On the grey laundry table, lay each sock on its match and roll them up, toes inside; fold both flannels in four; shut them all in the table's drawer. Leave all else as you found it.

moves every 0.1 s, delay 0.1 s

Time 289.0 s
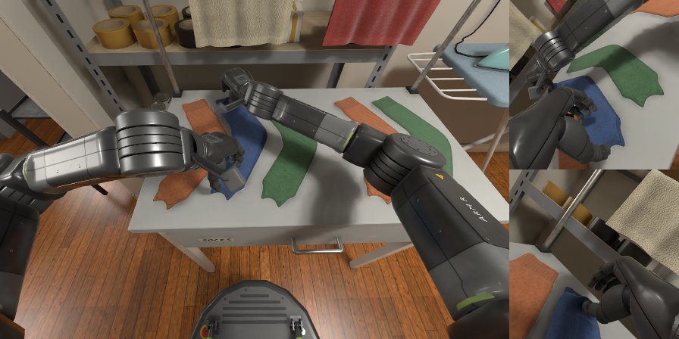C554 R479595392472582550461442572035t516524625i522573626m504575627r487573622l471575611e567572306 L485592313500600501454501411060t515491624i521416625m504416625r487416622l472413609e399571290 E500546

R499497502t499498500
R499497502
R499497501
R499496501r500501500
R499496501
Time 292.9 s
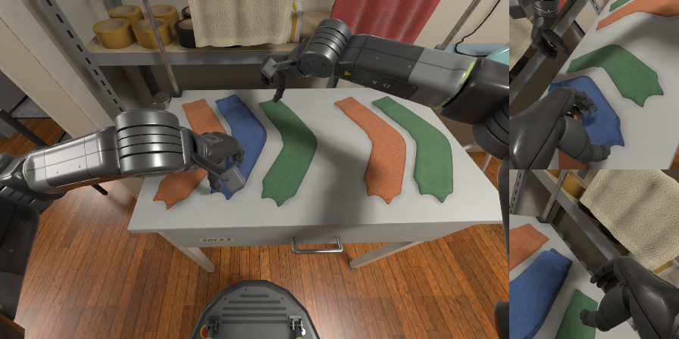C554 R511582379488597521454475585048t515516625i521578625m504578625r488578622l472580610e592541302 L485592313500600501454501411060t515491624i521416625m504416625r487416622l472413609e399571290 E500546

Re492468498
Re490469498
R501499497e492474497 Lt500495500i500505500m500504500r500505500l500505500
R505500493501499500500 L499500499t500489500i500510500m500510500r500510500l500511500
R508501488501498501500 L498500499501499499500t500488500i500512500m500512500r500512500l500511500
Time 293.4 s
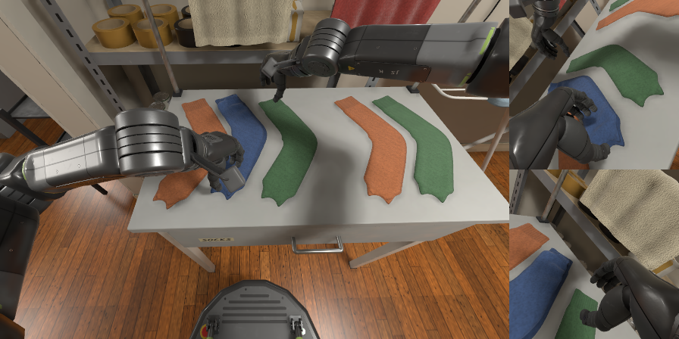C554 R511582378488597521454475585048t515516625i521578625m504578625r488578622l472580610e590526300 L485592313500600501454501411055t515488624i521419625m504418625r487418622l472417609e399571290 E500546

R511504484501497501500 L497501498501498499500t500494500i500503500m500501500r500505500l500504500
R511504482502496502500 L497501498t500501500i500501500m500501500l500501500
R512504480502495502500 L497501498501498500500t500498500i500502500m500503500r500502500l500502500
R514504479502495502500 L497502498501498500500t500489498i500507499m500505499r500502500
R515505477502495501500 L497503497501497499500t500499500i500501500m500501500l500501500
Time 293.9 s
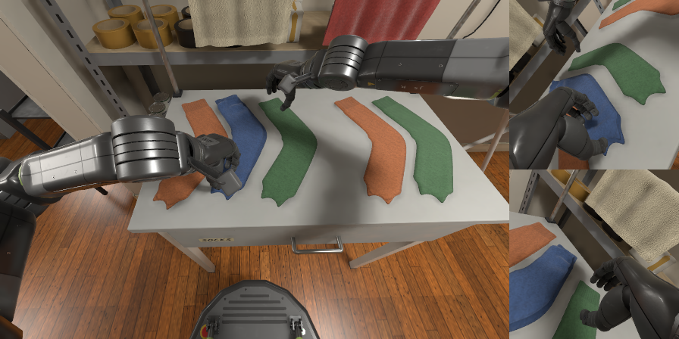C554 R516584371484596523449472581048t515516625i521578625m504578625r488578622l472580610e598527296 L484593313501600503456503410037t515479624i521428625m504427625r487427622l472425609e398572289 E500546

R516506476503495501500 L496503497501497499500t500496499i500502500m500502500
R516506475503494502500 L496504497501497499500t500503501i500498501m500501501
R517505474502494502500 L497504498m500501500
R517506474502494502500 L498504498501498500500i500499500
R517506474502494502500 L498504498502497499500t500501500
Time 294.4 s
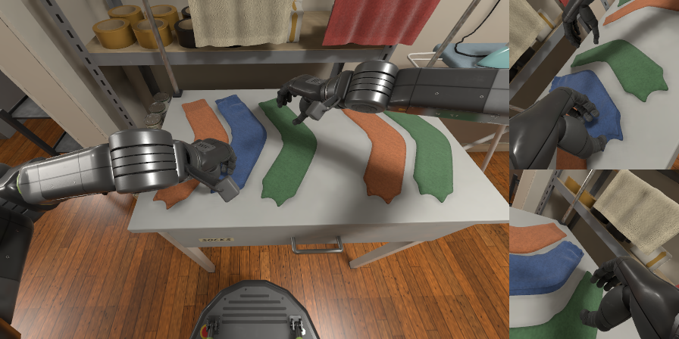C554 R524587360479594526443467575048t515516625i521578625m504578625r488578622l472580610e610531288 L482595312502600504460505409033t515477624i521429626m504429625r487428622l472426609e396573287 E500546

R517507473503494502500 L498504498502497499500
R517506473503494502500e520505477 L499505499501497499500
R516506474503494502500e521504475 L499505499
R516506475502494502500 L499505499501499500500
R516506475502494502500 L499505499
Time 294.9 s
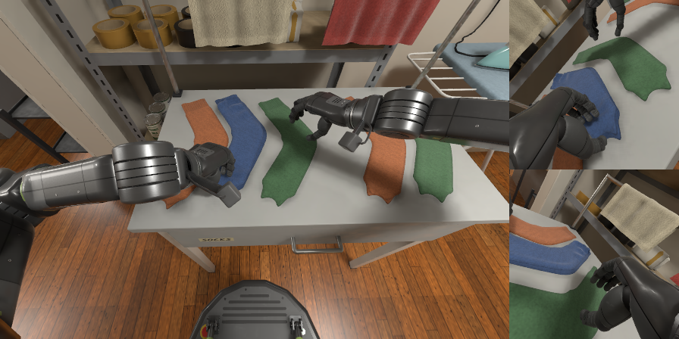C554 R532590348473592528437461568048t515516625i521578625m504578625r488578622l472580610e622534277 L481597312503600506464507407034t515478624i521429625m504429625r487428622l472426609e396575286 E500546

R515505476502495502500 L500505500
R514505478502495502500 L500505499
R513505479502495502500 L500505499
R512504481502495501500 L499505499
R511504482501496501500 L499505500
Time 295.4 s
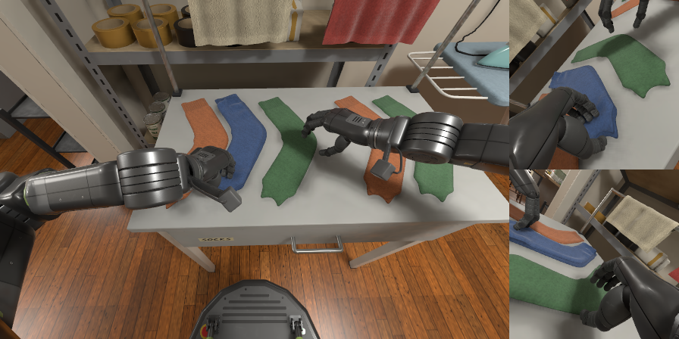C554 R539593337467590529433456560048t515516625i521578625m504578625r488578622l472580610e629536265 L482600312503600507464507407034t515478624i521429625m504429625r487428622l472426609e395577285 E500546

R509504484501497501500 L499504500
R508502488501498501500 L499503499
R504501493
R501499497500499500500
hold
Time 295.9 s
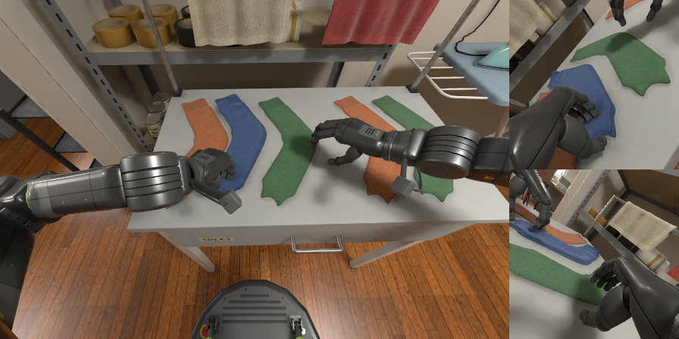C554 R543594332465589529432454557048t515516625i521578625m504578625r488578622l472580610e632533259 L481601312503600507464508407034t515477624i521429625m504429625r487428622l472426609e395578284 E500546

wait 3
R499499499
Li501500500m500500501
Lt500497500i500504500m500503500r500504500l500504500
L500501500t500495500i500505500m500505500r500505500l500505500
L500501501i500505500m500505500r500505500l500505500
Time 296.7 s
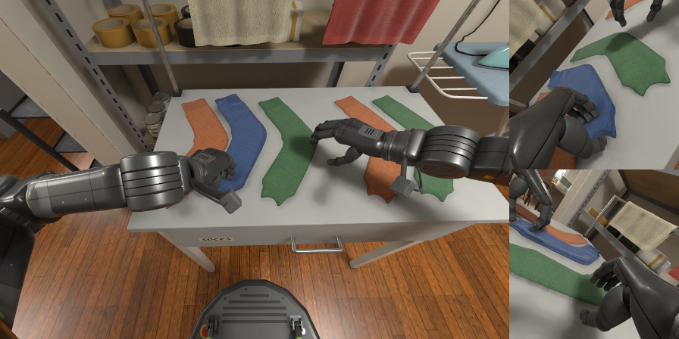C554 R543594332465589529431455557048t515516625i521578625m504578625r488578622l472580610e631532259 L481601312503600507464507407031t515476624i521431625m504430625r487430622l472428609e395578284 E500546

L501501502t500496500i500505500m500505500r500505500l500505500
L501501502t500496500i500505500m500505500r500505500l500505500
L501501502t500496500i500505500m500505500r500505500l501505500
L500501502t500496500i500506500m500505500r500505500l501505500
L500501502t500496500i500506500m500505500r500505500l500505500
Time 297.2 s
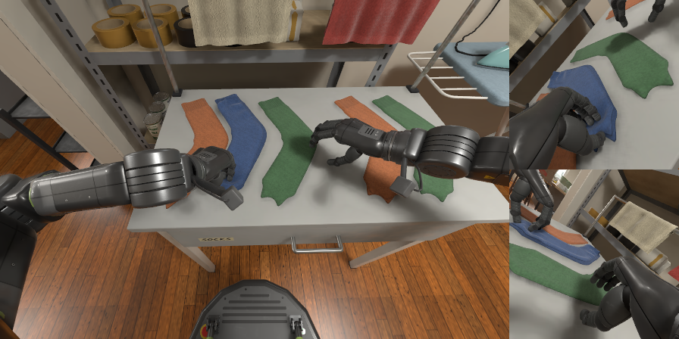C554 R543594332465589529431455557048t515516625i521578625m504578625r488578622l472580610e631532259 L482601314503600507464508407017t515470624i521438626m504438625r487438622l472436609e395578284 E500546

L500501501t500495500i500506500m500505500r500505500l500505500
L501501501500500500500t500495500i500506500m500505500r500506500l500505500
L501501501t500495500i500507500m500505500r500506500l500505500
L501502501t500495500i500507499m500505500r500506500l500505500
L500502501t500494500i500508498m500505500r500506500l500505500
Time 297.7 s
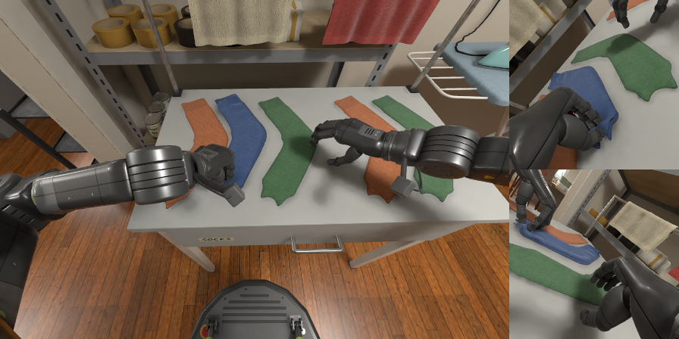C554 R543594332465589529431455557048t515516625i521578625m504578625r488578622l472580610e631532259 L483601315503600508464508407003t515465625i521446626m504446625r487447622l472444609e396578285 E500546

Lt500493499m500505500r500505500l500506500
Lt500496499i500502499m500505500
Lt501486496i499507498m500502499
Lt502473489i498514494m501505496
Lt504462482i497521491m501508495
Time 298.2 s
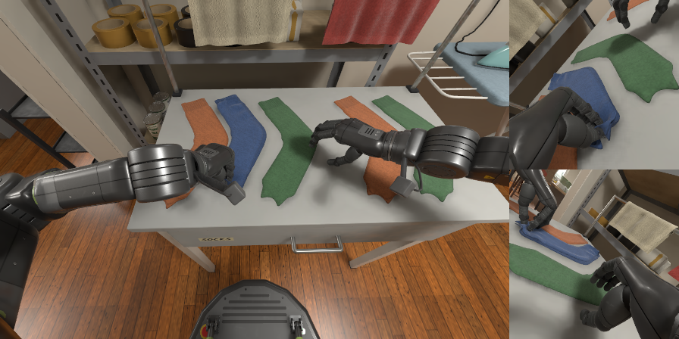C554 R543594332465589529431455557048t515516625i521578625m504578625r488578622l472580610e631532259 L483601316503600508464508407000t515463625i521449626m504450625r487453622l472451609e396578285 E500546

Lt505461480i497522490
hold
Lm500509495
hold
L500500499498500501500t504462480m501509495
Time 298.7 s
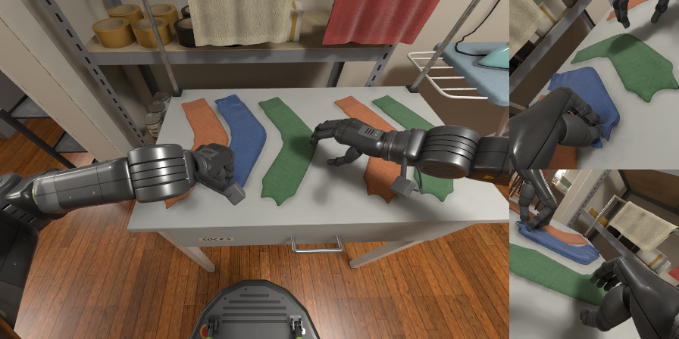C554 R543594332465589529431455557048t515516625i521578625m504578625r488578622l472580610e631532259 L483601316503600507464508407000t515461625i522449626m504451625r487453622l472451609e396578285 E500546

L500498500495500502500i496522489e503493505
L501496501493500503500
L501494502492500503500
L501493502491501503500m499510495
L501492503491500504500
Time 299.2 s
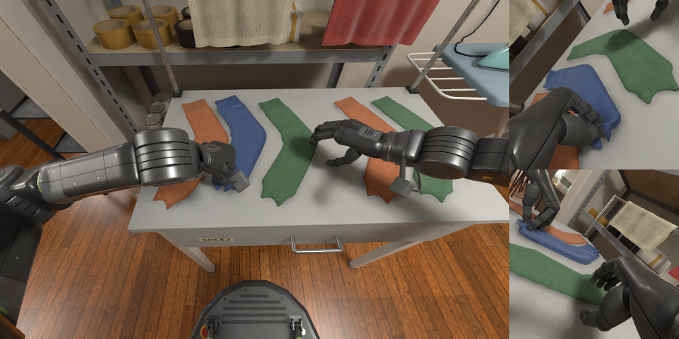C554 R543595332465589529431455557048t515516625i521578625m504578625r488578622l472580610e631533259 L483601316499600498464498407000t516461625i523448626m506450625r487453622l472451609e398576288 E500546

L501492504490500504500
L502493504489500504500
L501494504488500504500
L502494504488500505500
R499499499 L501495505488500505500
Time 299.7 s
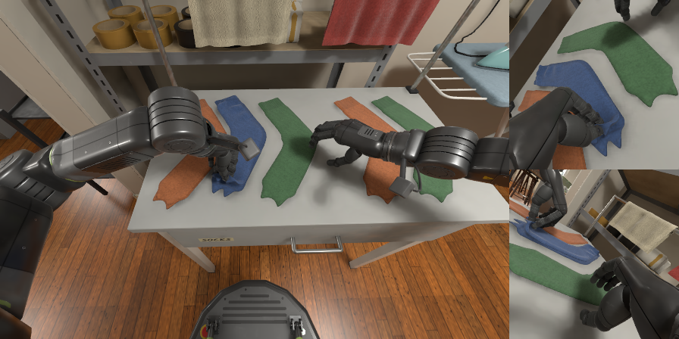C554 R543595332465589529431455557048t515516625i521578625m504578625r488578622l472580610e631533259 L484598318493598480465479409000t516460625i522448626m505450625r487453622l472451609e403572293 E500546

L502495505488500505500e513486512
L502496506487500505500e511480512
L502496506487500506500e511475512
L502497507487500505500e512476511
L502498506487500505500e513478510
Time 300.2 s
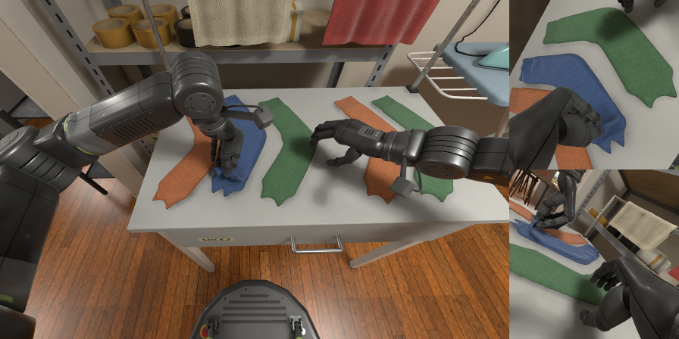C554 R543595332465589529431455557048t515516625i521578625m504578625r488578622l472580610e631533259 L485596320484590459467456416000t516460625i522448626m505450625r487453622l472451609e410564299 E500546

L502499507487500505500e514479509
L502499506487500505500e516480508
L502500506487500505500e516481508
L502500506488500505500e517483508
L502501506488500505500e518484507
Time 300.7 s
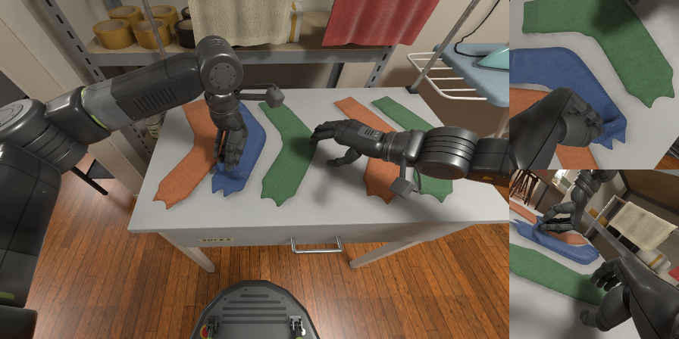C554 R543595332465589529431455557048t515516625i521578625m504578625r488578622l472580610e631533259 L485595322477577441472436428000t516460625i522448626m505450625r487453622l472451609e416554303 E500546

L502501506489500504500e519489506
L502502505489500504500e519492505
L501503505490500504500e519492505
L501503505491500504500e519491505
L501503504492500504500e518493504
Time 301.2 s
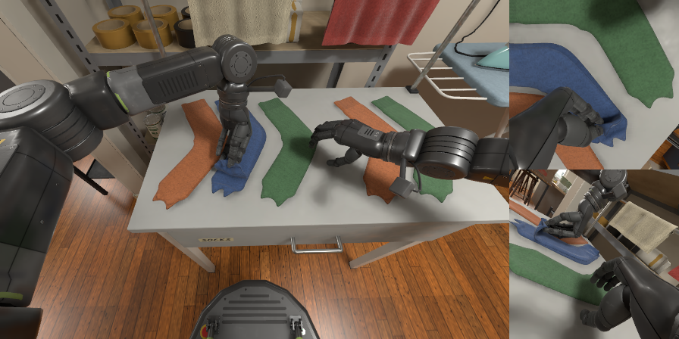C554 R543595332465589529431455557048t515516625i521578625m504578625r488578622l472580610e631533259 L486596325472563427477422442000t516460625i522448626m505450625r487453622l472451609e425549306 E500546

L501502503492501503500e517496503
L501501503493500502500
L500501502496500501500
L500501500498500501500
hold
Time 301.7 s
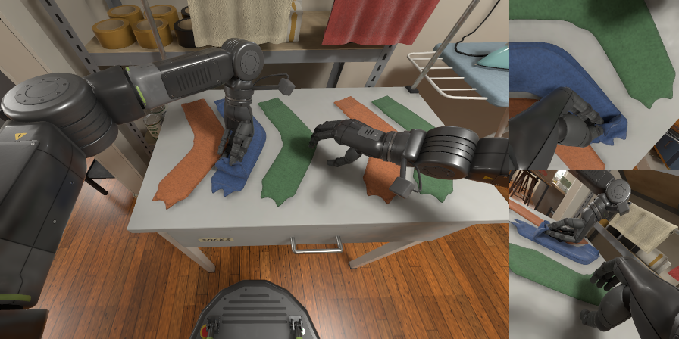C554 R542595332465589529431455557048t515516625i521578625m504578625r488578622l472580610e631533259 L487597327470553421480415451000t516460625i522448626m505450625r487453622l472451609e432547307 E500546

hold
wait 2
L498499499
L497499499
hold
hold
